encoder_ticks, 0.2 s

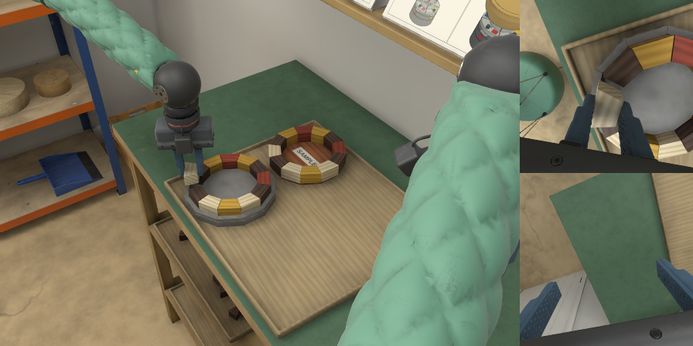R joints 123 47 -108 86 -69 98 -143, 834 -342 338, 0 0 -100, 0 100 0, 110. L joints 122 48 -125 121 -77 71 132, 657 211 85, 0 -1 -100, 92 -38 0, 27. Torso joints 596. Camera 452 -649 823, 29 70 -66, 91 -42 -4
3446,2580,817,3027,1266,3159,422,110,3435,2596,628,3425,1171,2854,3547,27,596

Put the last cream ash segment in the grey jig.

3446,2580,816,3026,1265,3159,422,110,3436,2597,627,3427,1171,2857,3549,0,596
